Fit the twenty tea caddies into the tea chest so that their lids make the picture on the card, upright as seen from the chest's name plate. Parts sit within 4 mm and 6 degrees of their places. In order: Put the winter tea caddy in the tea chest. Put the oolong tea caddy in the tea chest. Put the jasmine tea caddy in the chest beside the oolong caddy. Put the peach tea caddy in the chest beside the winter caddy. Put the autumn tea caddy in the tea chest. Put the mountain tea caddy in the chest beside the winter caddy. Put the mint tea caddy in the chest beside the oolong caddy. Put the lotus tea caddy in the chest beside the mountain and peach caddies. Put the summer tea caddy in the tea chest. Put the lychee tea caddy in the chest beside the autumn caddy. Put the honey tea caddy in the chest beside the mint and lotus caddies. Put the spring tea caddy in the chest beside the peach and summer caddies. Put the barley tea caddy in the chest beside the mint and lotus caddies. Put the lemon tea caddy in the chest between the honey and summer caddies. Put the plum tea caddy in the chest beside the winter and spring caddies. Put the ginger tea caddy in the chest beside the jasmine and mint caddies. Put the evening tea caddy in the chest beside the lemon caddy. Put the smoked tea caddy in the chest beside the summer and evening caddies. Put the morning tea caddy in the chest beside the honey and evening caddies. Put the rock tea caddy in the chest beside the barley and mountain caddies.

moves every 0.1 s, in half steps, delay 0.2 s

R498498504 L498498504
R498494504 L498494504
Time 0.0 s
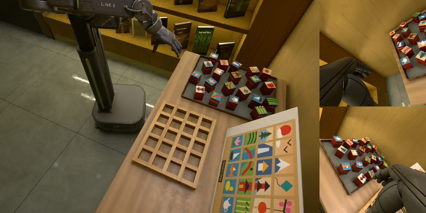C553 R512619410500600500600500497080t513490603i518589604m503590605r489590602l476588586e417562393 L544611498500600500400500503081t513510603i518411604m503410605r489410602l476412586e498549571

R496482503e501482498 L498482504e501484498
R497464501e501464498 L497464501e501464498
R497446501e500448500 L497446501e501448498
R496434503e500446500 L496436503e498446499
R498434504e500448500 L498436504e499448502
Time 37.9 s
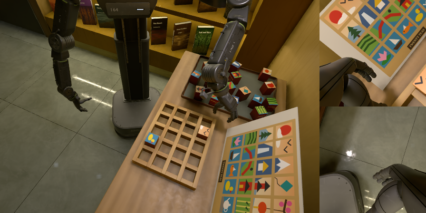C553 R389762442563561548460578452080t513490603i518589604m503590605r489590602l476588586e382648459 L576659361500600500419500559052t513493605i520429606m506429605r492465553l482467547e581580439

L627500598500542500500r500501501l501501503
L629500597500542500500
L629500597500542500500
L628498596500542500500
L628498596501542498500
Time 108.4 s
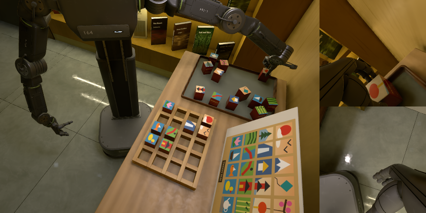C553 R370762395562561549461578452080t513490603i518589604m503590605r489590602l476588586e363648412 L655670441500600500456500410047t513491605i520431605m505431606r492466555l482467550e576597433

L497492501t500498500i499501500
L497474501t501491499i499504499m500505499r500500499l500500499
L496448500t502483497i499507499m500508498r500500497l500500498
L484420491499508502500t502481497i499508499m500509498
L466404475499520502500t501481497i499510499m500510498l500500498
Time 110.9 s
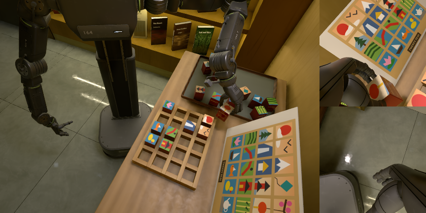C553 R370762395562561549461578452080t513490603i518589604m503590605r489590602l476588586e363648412 L573650359501600500430500572039t513487604i520436605m505436606r492464547l482465543e577582446

L380500390499576502500e487528398
L382500391500576500500e478526390
L383500389500578500500e468522383
L382508391500578500500
L386526395499574502500
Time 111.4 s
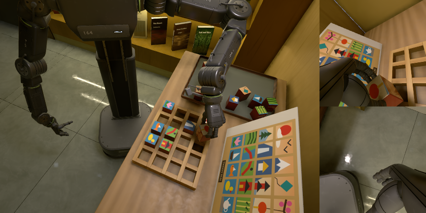C553 R370762395562561549461578452080t513490603i518589604m503590605r489590602l476588586e362648412 L549650335500600500481500598039t513487604i521436605m505436606r492464547l482465543e576589425

L396548405499566502500t501482497i499509499
L421560428499550502500
L446558453499534502500
L471538478499518502500t502483497
L487520495t502484498i499508499
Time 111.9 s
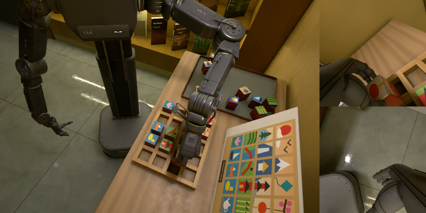C553 R370762395562561549461578452080t513490603i518589604m503590605r489590602l476588586e363648412 L525657311501600501535499594039t513487604i520436605m505436606r492464547l482465543e563597398

L496506503m500508498
Lt501485498
Li499507499
hold
Lm499507498
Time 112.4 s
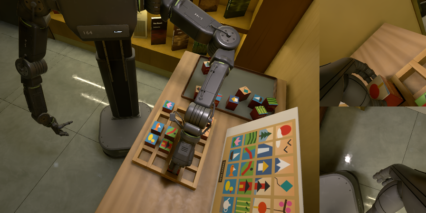C553 R370762395563561549461578452080t513490603i518589604m503590605r489590602l476588586e363648412 L523661309500600500540500592039t514488605i520436605m505436606r492464547l482465543e562598397

L501500503
hold
Lt500484497i500508499
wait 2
L499498502500502500500
L496500503500504500500
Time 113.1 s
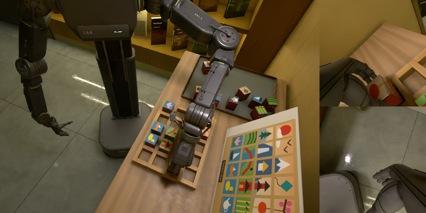C553 R370762395563561549461578452080t513490603i518589604m503590605r489590602l476588586e363648412 L523661309500600500540500592039t513488605i520436606m505436606r492464547l482465543e561599397

L496502503
L496504503
L499506502
L499508502
L501512503
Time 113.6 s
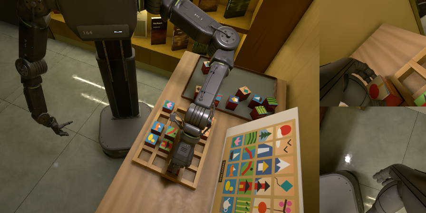C553 R370762395563561549461578452080t513490603i518589604m503590605r489590602l476588586e363648412 L522662310500600500541500591039t513487605i520436606m505436606r492464547l482465543e561599396

L501512503
L501512503
L499512502
L499512502
L499512502
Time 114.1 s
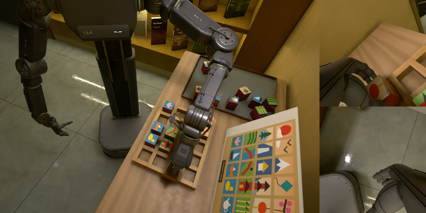C553 R370762395563561549461578452080t513490603i518589604m503590605r489590602l476588586e363648412 L522664309500600500541500591039t513487605i520436606m505436606r492464547l482465543e561600396

L501512503
L501512503
L499512502
L499512502
L499512502
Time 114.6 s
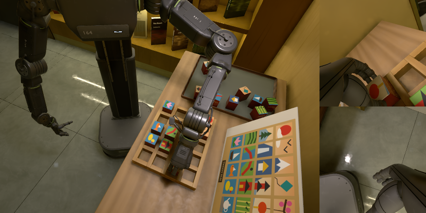C553 R370762395563561549461578452080t513490603i518589604m503590605r489590602l476588586e363648412 L522668309500600500541500591039t513487605i520436606m505436606r492464547l482465543e560602396

L499508502
hold
hold
Lt500490499i499504499m500504499
L501500503t500499500i500501500m500501500
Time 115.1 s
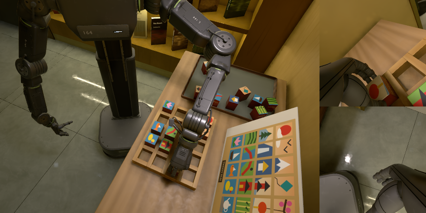C553 R370762396563561549461578452080t513490603i518589604m503590605r489590602l476588586e363648412 L522670309500600500541500591039t513488604i520436606m505436605r492464547l482465543e559603396

L501498503t500501500i500499500m500499500
L501494503t500501500i500498500m500498500
L499478502t500502500i500498500m500498500
L501460503t500502500i500497500m500497500e509478500
L504446509500498500500t500504500i500495500m500495500r500500501l500501502e516470509
L513444518500494500500t500502500r500500503l500502504
L529458539500484500500r500501503l500501503
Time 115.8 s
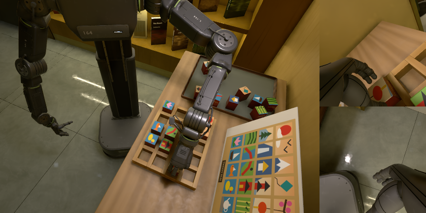C553 R370762395563561549461578452080t513490603i518589604m503590605r489590602l476588586e363648412 L522666309500600500541500591046t513491605i520432606m505432606r492464547l482465543e560601396

L547478560500472500500r500502505
L572494585500458500500r500501503l500500501
L591498601500450500500m501500500r500500503l500500501
L604498611500444500500r500500502l500500501
L611498614500440500500l501500501
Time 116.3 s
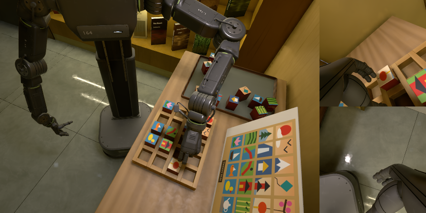C553 R370762395563561549461578452080t513490603i518589604m503590605r489590602l476588586e363648412 L532659321500600500523500597051t513493605i520429605m505429605r492466553l482467546e568596406

L615500612500438500500r500500501l501500501
L619500608500438500500r500500501l500500501
L624500603502438501500l500500501
L626500600502438501500r500501501l500500501
L630500595503438499500l500500501
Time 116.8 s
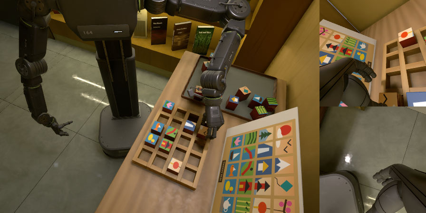C553 R370762395563561549461578452080t513490603i518589604m503590605r489590602l476588586e363648412 L557659344500600499478501598051t513493605i520429605m506429605r492466555l482467548e577590431

L630500591501438498500l500500501
L635498587501438498500
L637498583500438500500
L639498580500438500500l501500501e497484535
L642500574501438498500e496494525
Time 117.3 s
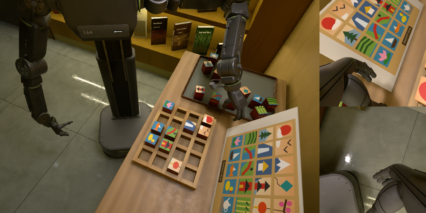C553 R370762395563561549461578452080t513490603i518589604m503590605r489590602l476588586e363648412 L585659364500600500436500577051t513493605i520429605m506429605r492466556l482467549e577581448

L643498568501438498500
L645498565501438498500
L646498558501438498500
L644500553501440498500
L630506545501448498500
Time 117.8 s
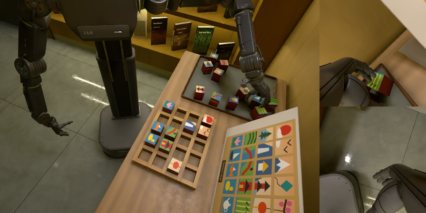C553 R370762396562561549461578452080t513490603i518589604m503590605r489590602l476588586e362648412 L617659380499600500408500539051t513493605i520429605m506429605r492466556l482467550e576579453

L610512537501456498500
L578522524501468498500
L550526513501480498500
L522520505
L508510502
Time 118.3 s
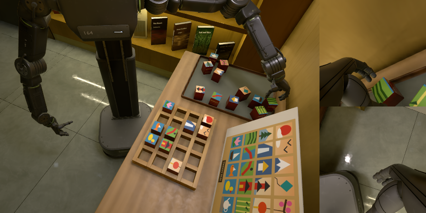C553 R370762395562561549461578452080t513490603i518589604m503590605r489590602l476588586e362648412 L642662389499600500400499505051t513493605i520429605m506429605r492466556l482467550e577584445

hold
L497498501498500499500
hold
hold
L495506497500498500500
L494516494
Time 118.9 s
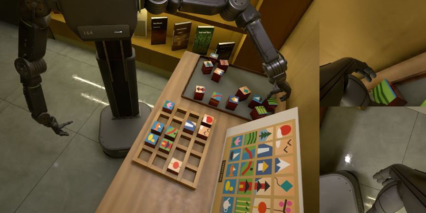C553 R370762395562561549461578452080t513490603i518589604m503590605r489590602l476588586e362648412 L644664389500600500400500503051t513493605i520429605m506429605r492466556l482467550e577586442

L494528494
L496532498500498500500
L497524501
hold
hold
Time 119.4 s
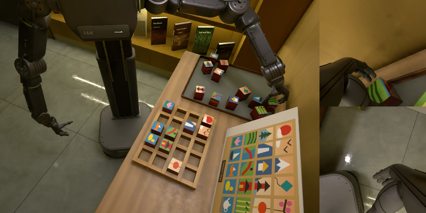C553 R370762395562561549461578452080t513490603i518589604m503590605r489590602l476588586e362648412 L643668388500600500400500502051t513493605i520429605m506429605r492466556l482467550e577588440

hold
hold
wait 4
Lt500495500i500505500m500505500
hold
Lt500495500i500505500m500505500
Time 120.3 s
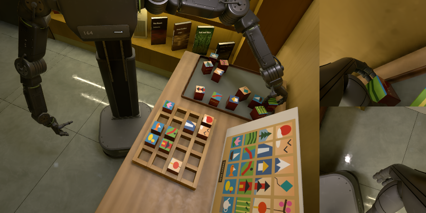C553 R370762395562561549461578452080t513490603i518589604m503590605r489590602l476588586e362648412 L643670388500600500400500501051t513493605i520429605m506429605r492466556l482467550e577589439

L497496501t500496500i500505500m500505500
Lt500500499i500501500m500501500
L497492501t500493499i499503499m500503499r500500499l500500499
L499474502t501485498i499505499m499506498r500500497l500500498
L498450504t501481497i499508499m499508498
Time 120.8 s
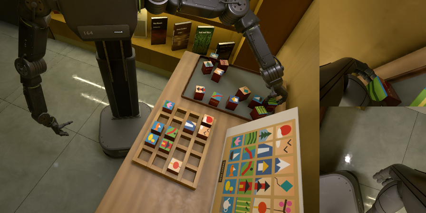C553 R370762395562561549461578452080t513490603i518589604m503590605r489590602l476588586e362648412 L643670388500600500400500501042t513489604i520434606m506434606r492466556l482467550e577589439

L498420504l500500498
L496402503t501482497i500510499m500510498r500500498l500500498
L495408502500502500500r500500498
L487432500500506500500r500500498l501500498
L465462497500516500500
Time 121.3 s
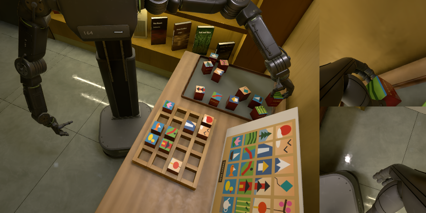C553 R370762396562561549461578452080t513490603i518589604m503590605r489590602l476588586e362648412 L643656388500600500400500501039t513487604i520435605m505435605r492467552l482467547e577584444

L440484493500530500500r500500498l500499498
L405494490500546500500e493472560
L377498488500560500500e487472566
L354498485499572502500t501482497r500499498l500499498
L343500483499578502500
